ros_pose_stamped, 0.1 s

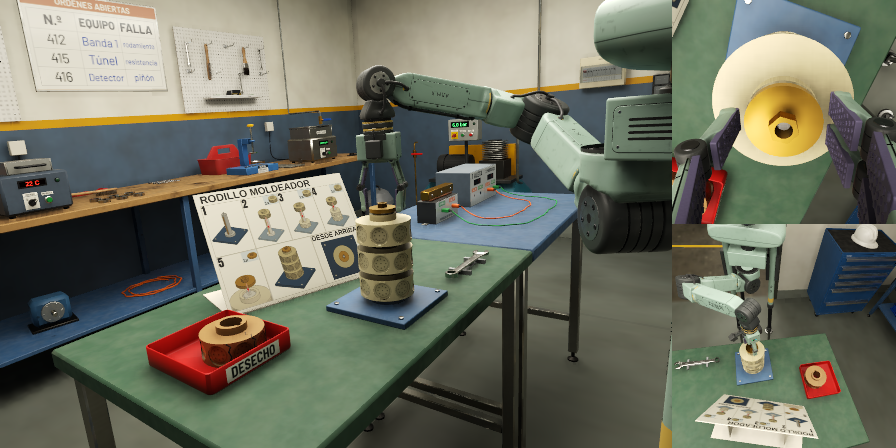R 672 75 1031, 0 0 -100, -86 -50 0, 66. Base. Camera -30 759 1213, 77 -60 -22, -63 -77 -8
pose: {position: {x: 0.6722, y: 0.0746, z: 1.0309}, orientation: {x: 0.867, y: -0.499, z: -0.001, w: 0.001}}
gripper: {position: 0.0657}
base: {forward: 0.0000, left: 0.0000, turn_left: 0.000}

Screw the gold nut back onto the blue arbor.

pose: {position: {x: 0.6722, y: 0.0746, z: 1.0309}, orientation: {x: 0.965, y: -0.262, z: 0.000, w: 0.001}}
base: {forward: 0.0000, left: 0.0002, turn_left: 0.000}
